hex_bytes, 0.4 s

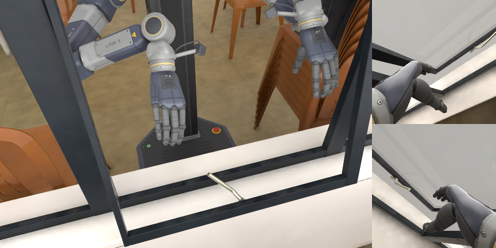R -68 516 542, -16 97 -18, 32 -12 -94, 80, tips 15 0 124, 21 94 125, 4 96 125, -12 96 122, -28 98 106. L 296 494 681, 0 100 0, -25 0 97, 96, tips 15 12 123, 21 -106 124, 4 -106 125, -13 -107 122, -28 -104 102. Camera 1382, -4 68 73, 100 6 0

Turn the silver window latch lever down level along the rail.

A788D58CF63E5237385807FF8657FD7FF7A77FE8017AD8008017AC7FF80D74B82781397F881800800800000800800800800800800800800800800800800800800800
